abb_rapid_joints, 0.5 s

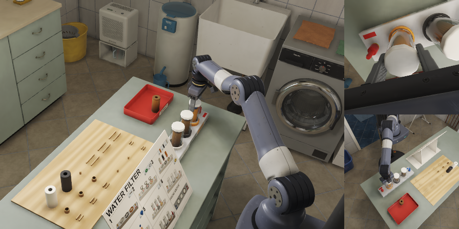R joints 42 70 31 0 79 139, 545 -442 133, 0 0 -100, 2 100 0, 55. Torso joints 592. Base. Camera 155 884 1198, 27 -72 -64, -90 -43 10
MoveAbsJ [42.4,69.8,31.1,0.0,79.2,138.9], vmax, fine, tool0;
g_MoveTo 54.7;
Set_torso [591.7];
Set_base [0.0,0.0,0.0];

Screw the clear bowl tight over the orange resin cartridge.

MoveAbsJ [42.4,69.9,31.2,0.0,79.0,153.1], vmax, fine, tool0;
g_MoveTo 69.7;
